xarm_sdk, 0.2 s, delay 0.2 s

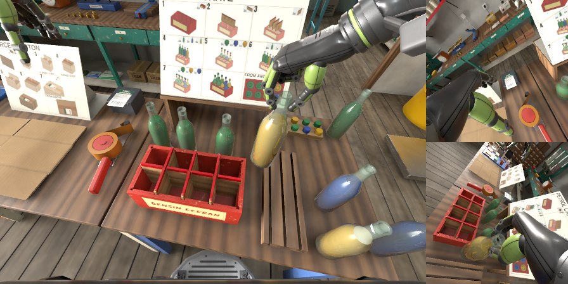R 381 -138 366, 0 -1 -100, 41 91 0, 18, tips 15 29 124, 24 63 125, 7 62 125, -10 42 56, -22 42 51. L 523 387 416, 0 0 -100, -100 -1 0, 96, tips 15 12 123, 21 -106 124, 4 -106 125, -13 -107 122, -28 -104 102. Base. Head 0 52. Camera 99 0 600, 62 0 -79, 0 -100 0
right.set_servo_cartesian([381.5, -137.8, 365.8, -179.8, 0.3, 156.1])
right.set_gripper_position(163)
right.move_thumb(15.4, 28.9, 124.2)
right.move_index(24.1, 62.6, 125.3)
right.move_middle(6.7, 62.1, 125.0)
right.move_ring(-10.0, 42.0, 56.0)
right.move_little(-21.9, 41.6, 50.6)
left.set_servo_cartesian([522.6, 387.2, 415.7, 179.7, -0.2, -89.6])
left.set_gripper_position(850)
left.move_thumb(15.1, 12.0, 123.1)
left.move_index(21.1, -105.6, 124.2)
left.move_middle(4.0, -106.2, 125.3)
left.move_ring(-12.5, -106.9, 121.5)
left.move_little(-28.1, -104.4, 102.2)
base.move(0.0, 0.0, 0.0)
head.move(0.1, 51.6)

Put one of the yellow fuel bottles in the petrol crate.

right.set_servo_cartesian([373.5, -64.7, 370.3, -179.8, 0.0, 157.3])
right.set_gripper_position(34)
right.move_thumb(17.4, 53.5, 115.5)
right.move_index(21.6, 49.6, 121.2)
right.move_middle(6.0, 51.0, 119.8)
right.move_ring(-10.5, 41.5, 56.6)
right.move_little(-21.5, 41.6, 50.5)
left.set_servo_cartesian([522.3, 388.2, 415.6, 179.8, -0.3, -89.6])
head.move(0.0, 51.5)
